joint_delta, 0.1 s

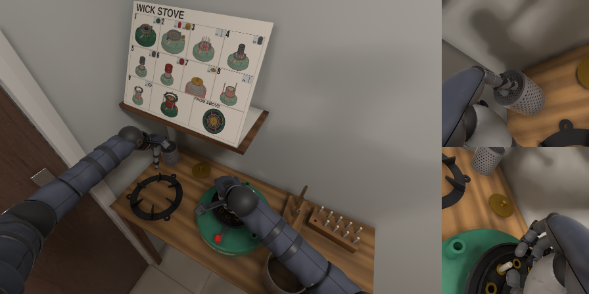R joints 24 6 -54 95 2 -67 32, 493 76 135, 9 4 -99, 89 44 10, 8, tips 17 30 107, 18 64 108, 6 43 73, -10 40 65, -22 40 58. L joints 37 40 -39 72 42 -50 16, 644 347 132, 0 0 -100, -100 4 0, 94, tips 15 8 124, 24 -102 126, 6 -102 126, -10 -40 66, -22 -39 60. Torso joints 828. Base. Camera 130 14 770, 68 12 -72, 18 -98 0

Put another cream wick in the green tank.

R488513519547480453524499t500500500i500500500m500501502r500500501l500499501 L500500500501499499501499t500500500i500500500m500499500r499500500l500500500 B500500500
